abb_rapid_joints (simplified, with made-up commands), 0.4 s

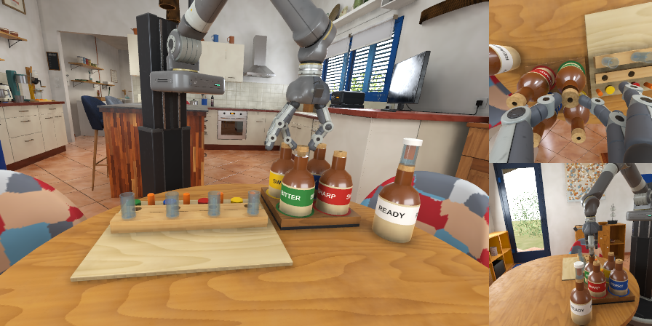R joints 7 49 -2 87 -10 51 121, 674 -87 239, 1 1 -100, -82 -57 -1, 29, tips 0 -28 175, 30 95 176, 0 25 177, -30 95 176. Torso joints 887. Camera 936 -707 348, -58 77 -26, 79 61 5
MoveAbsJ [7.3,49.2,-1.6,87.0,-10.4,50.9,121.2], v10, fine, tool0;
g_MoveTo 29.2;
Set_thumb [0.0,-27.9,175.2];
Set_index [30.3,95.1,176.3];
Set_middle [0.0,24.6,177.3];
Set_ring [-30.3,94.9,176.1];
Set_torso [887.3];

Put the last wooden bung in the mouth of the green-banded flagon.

MoveAbsJ [7.1,50.3,-1.7,86.8,-9.9,49.7,121.5], v30, fine, tool0;
g_MoveTo 14.6;
Set_thumb [0.0,-8.6,167.9];
Set_index [30.3,94.7,176.5];
Set_middle [0.0,-5.6,165.3];
Set_ring [-30.3,94.8,176.2];
